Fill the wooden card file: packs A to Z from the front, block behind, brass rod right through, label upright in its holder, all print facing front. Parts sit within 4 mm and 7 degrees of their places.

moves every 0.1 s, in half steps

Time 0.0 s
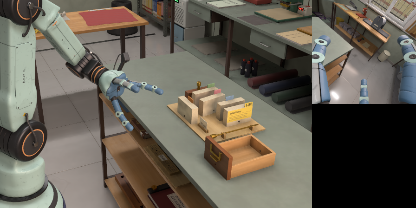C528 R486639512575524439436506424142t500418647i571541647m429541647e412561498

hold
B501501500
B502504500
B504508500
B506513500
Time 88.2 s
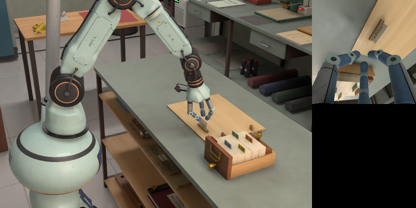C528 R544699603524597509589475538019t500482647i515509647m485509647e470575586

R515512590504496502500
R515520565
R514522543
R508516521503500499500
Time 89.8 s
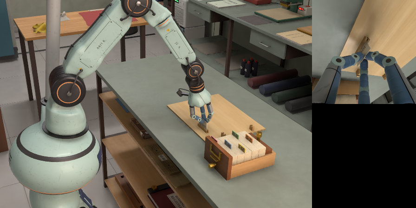C528 R547711615523597510588474539005t500490647i509505647m491505647e480583593

Rt500500499i494497499m505497499
Rt500503498i496497497m504497497
Rt500508496i492495494m508495494
Rt500512494i488493491m512492491
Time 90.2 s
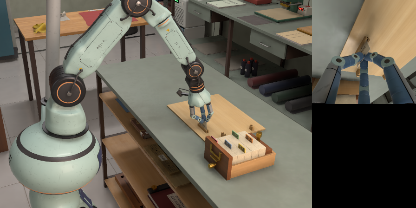C528 R547711615523597510588474539000t500491647i506504646m494504646e480583593

Rt500512494i487492491m513492491
R500498500
R500490500
R500478500
R500470500
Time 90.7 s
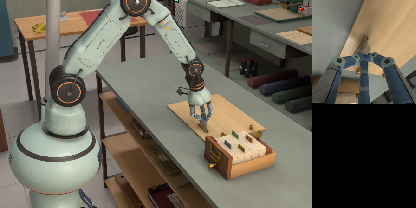C528 R547709615523597510588474539000t500491646i506504646m494504646e479582593

R501462498
R499450487
R496436470497500501500
R490436443494500504500
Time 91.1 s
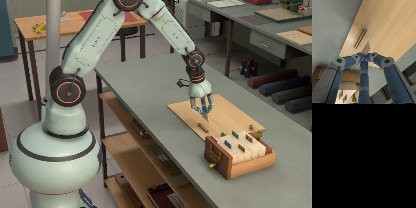C528 R547698612523597510588475539000t500491646i506504646m494504646e472577590

R485442424491500505500
R479452412491502507500
R470458408491502507500
R460468411491500507500
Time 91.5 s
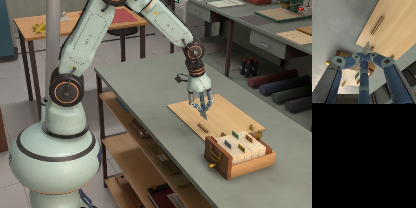C528 R542687594520598504590480540000t500491646i506504646m494504646e463571584

R454478410491500507500
R465490404491500505500
R487498400494500504500
R509504399494502504500
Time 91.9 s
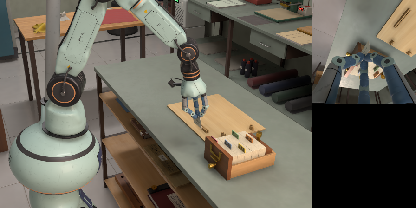C528 R535684573516599500590485541000t500491646i506504646m494504646e457568578

R529510404
R542512409497500501500
R545512421
R537510440
